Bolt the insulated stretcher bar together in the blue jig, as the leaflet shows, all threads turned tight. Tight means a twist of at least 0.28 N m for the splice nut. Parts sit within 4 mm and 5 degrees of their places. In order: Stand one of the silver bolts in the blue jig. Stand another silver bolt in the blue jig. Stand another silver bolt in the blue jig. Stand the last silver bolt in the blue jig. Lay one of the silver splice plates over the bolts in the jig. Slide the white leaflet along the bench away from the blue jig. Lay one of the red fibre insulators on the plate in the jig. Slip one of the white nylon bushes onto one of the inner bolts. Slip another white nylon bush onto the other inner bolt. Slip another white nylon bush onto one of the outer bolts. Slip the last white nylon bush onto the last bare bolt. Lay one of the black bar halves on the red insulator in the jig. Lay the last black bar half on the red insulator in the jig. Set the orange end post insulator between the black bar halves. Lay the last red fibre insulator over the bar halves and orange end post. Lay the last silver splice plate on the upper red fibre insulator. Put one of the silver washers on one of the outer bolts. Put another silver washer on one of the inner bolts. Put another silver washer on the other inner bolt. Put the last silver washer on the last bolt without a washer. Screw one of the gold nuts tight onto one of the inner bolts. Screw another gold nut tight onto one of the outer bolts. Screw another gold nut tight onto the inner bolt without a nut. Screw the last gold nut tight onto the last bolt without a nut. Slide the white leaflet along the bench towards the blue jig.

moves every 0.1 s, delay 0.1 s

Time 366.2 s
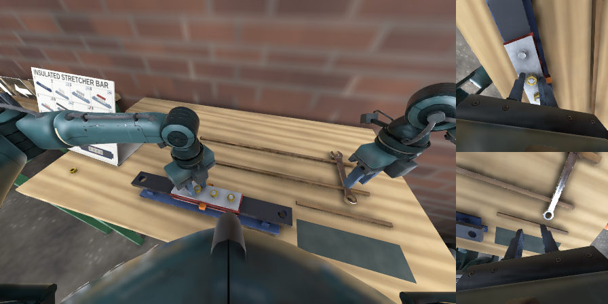C546 R583586306499600501597500526034e634540251 L478599308500600499571501571028e404543301 E500546

hold
hold
hold
hold
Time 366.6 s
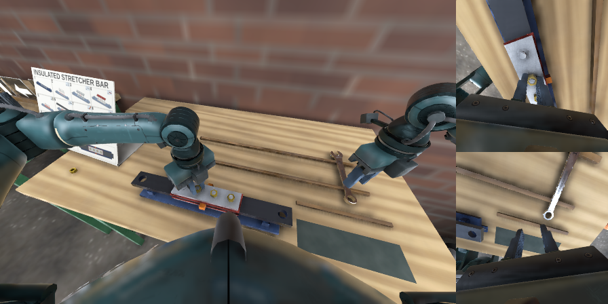C546 R583586306499600501597500526034e634540251 L478599308500600499571501571018e404543302 E500546

hold
L500500500500522500500
L500500500500545500500
L500500500500553500500
L500500500500553500500
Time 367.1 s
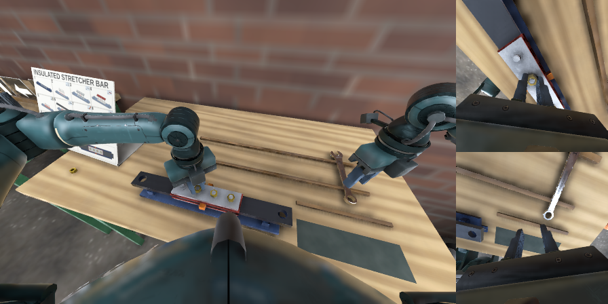C546 R583586306499600501597500526034e634540251 L478599308499600499594501535018e404543302 E500546

L500500500500553500500
L500500500500553500500e499497500
L500500500500554500500
L500500500500554500500
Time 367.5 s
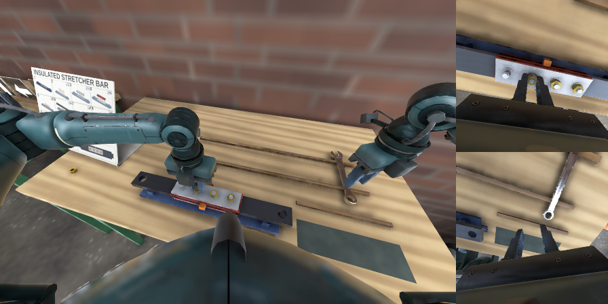C546 R583586306499600501597500526034e634540251 L478599308500600500590500457018e404543302 E500546

L500500500500554500500
L500500500500553500500e499496500
L500500500500554500500
L500500500500554500500
